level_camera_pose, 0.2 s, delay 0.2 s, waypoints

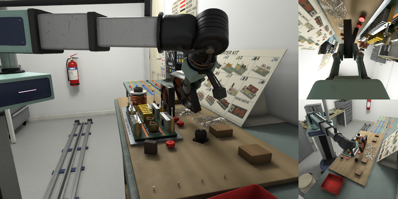R 126 111 609, 0 61 79, -90 34 -26, 24. Base. Camera 276, -1 24 97, 100 3 0
R532528402500561579410534474024 B500500500

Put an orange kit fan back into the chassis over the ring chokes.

R505520392537520591472595490013
